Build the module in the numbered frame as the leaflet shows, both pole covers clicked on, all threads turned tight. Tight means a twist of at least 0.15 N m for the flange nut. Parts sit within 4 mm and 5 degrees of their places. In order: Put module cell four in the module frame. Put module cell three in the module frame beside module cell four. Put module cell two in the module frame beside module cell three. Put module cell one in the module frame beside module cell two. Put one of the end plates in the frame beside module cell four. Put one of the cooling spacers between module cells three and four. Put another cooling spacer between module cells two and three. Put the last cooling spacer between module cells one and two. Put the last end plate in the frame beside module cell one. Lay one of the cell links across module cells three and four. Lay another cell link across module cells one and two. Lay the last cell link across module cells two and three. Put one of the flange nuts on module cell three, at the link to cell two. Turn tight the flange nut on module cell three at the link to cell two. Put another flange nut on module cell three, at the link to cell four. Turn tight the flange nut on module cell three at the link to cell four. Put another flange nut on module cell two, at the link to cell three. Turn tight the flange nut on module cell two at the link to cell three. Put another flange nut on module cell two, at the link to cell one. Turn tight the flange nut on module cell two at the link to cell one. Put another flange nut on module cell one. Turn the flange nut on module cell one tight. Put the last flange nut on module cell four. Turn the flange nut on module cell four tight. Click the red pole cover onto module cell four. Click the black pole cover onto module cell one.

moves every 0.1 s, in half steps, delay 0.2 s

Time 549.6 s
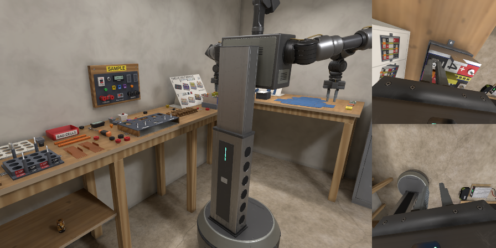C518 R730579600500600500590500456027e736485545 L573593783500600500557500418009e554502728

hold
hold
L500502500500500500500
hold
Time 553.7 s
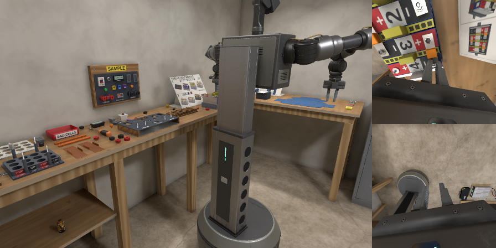C518 R730579600500600500590500456027e736485545 L573593783500600500481500598009e554503728

L500500500500628500500e501504503
L500500500500626500500
L501500498501626498500e493504501
L501500498501626498500
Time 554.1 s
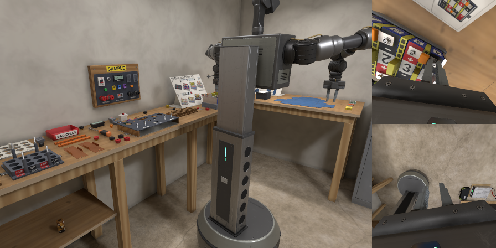C518 R730579601500600500590500456027e736485545 L573593783500600500568500573009e554503728

L501502498500628500500e499504497
L501502498500628500500
L501502498500626500500e500504500
L501502498498626499500
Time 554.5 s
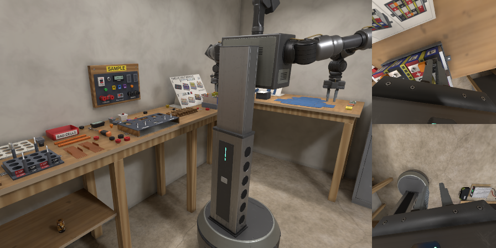C518 R730579601500600500590500456027e736485545 L573593783500600500600500508009e554503728

L500502500498628499500e504504500
L500502500500626500500e501502498
L500502500500626500500e500504500
L500502500500602500500
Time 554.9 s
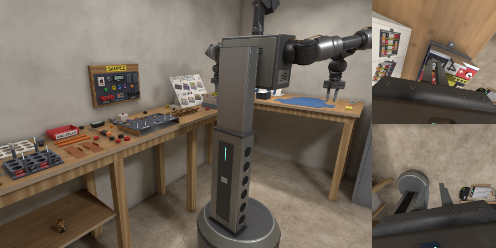C518 R730579600500600500590500456027e736485545 L573593783500600500573500432009e554503728

L500502500500558500500
L500502500500520500500
hold
hold
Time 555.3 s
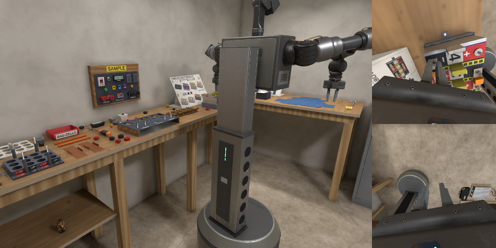C518 R730579600500600500590500456027e736485545 L573593783500600500535500407009e554502728

L500502500500500500510
L500502500500500500505
hold
hold
hold
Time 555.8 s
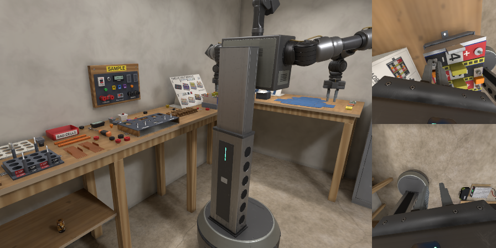C518 R730579601500600500590500456027e736485545 L573594783500600500535500406014e554502728

L498498499
L498498499500492500500
L500498500500452500500
L500500500500406500500
L501500498500376500500
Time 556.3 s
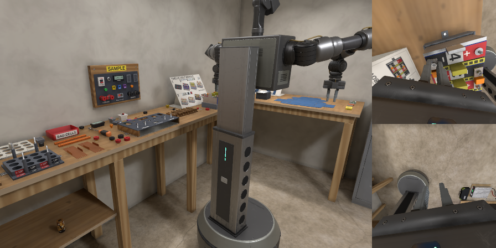C518 R730579600500600500590500456027e736485545 L573593783500600500544500410014e554503728

L498500499500374500500
L500498500500396500500
L500500500500428500486
L501500498500462500500
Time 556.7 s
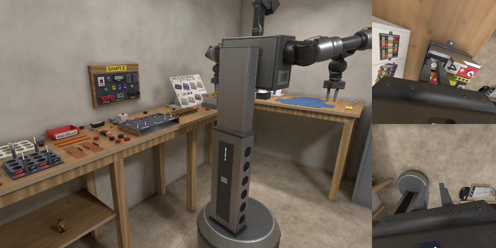C518 R730579601500600500590500456027e736485545 L573593783500600500592500460014e554506728

hold
hold
L501502498
L501512498
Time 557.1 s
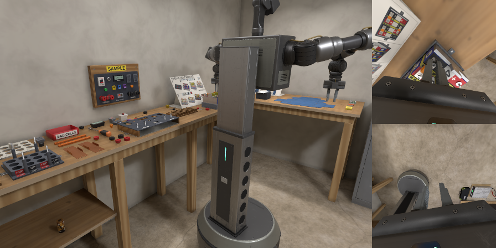C518 R730579601500600500590500456027e736485545 L573593783500600500599500484009e554507728

L501522498500506500500
L501524498500536500500
L500524500498570499500
L500520500497592501500
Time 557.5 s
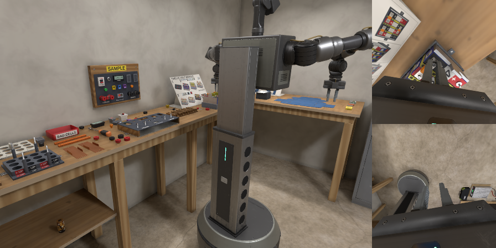C518 R730579600500600500590500456027e736485545 L573594783500600501596500472010e554507728

L500518500497592501500
L499510502498564499500
L500502500498530499500
hold
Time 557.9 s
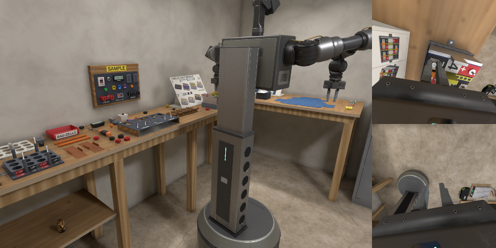C518 R730579600500600500590500456027e736486545 L573594783500600500573500431010e554505728

L502500501
L502500501500502500500
hold
hold
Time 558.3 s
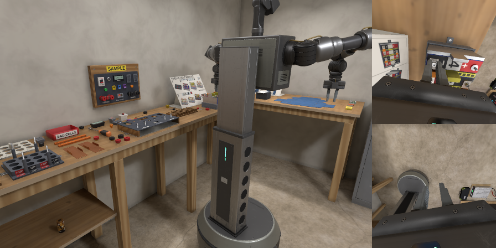C518 R730579600500600500590500456027e736485545 L573594783500600500570500429010e553505728

L502500501500500500510
L502500501500500500504
hold
hold
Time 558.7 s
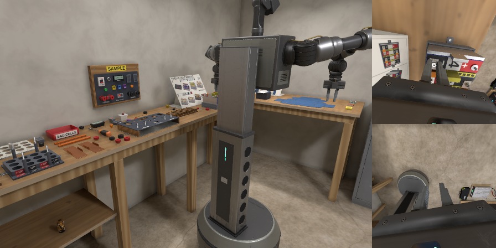C518 R730579601500600500590500456027e736485545 L573594783500600500570500429020e554505728

hold
hold
L500500500500474500500
L500498500500428500500
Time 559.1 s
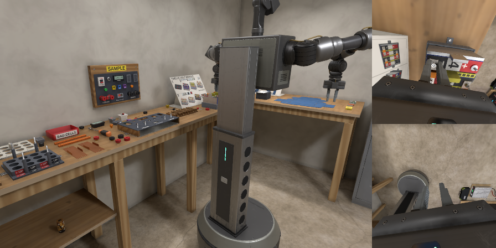C518 R730579601500600500590500456027e736485545 L573594783500600500570500429014e554505728

L500496500500404500500
L500496500500414500500
L498498499500446500486
L499500497500474500500
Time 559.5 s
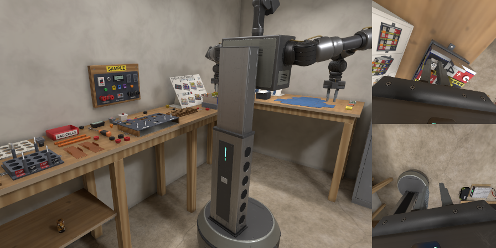C518 R730579601500600500590500456027e736485545 L573593783500600500596500471014e554507728

hold
hold
L500500500
hold
